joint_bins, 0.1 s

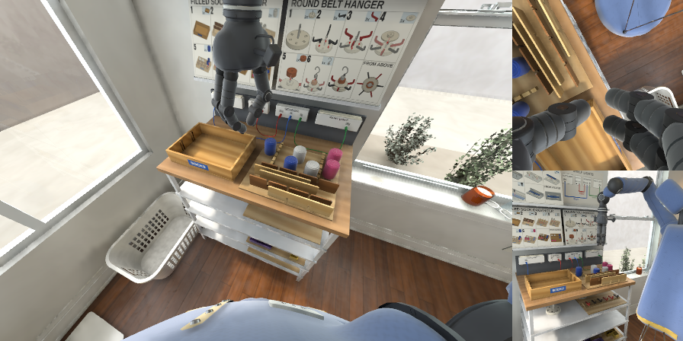R joints 141 23 -99 124 -68 45 70, 494 24 336, -2 4 -100, -59 80 4, 13, tips 0 -19 177, 15 17 178, -15 17 178. Torso joints 571. Camera 135 -4 547, 68 0 -73, 0 -100 0

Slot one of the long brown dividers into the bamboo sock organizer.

130 136 124 131 126 128 112 22 128 128 128 128 128 128 128 128 128 128
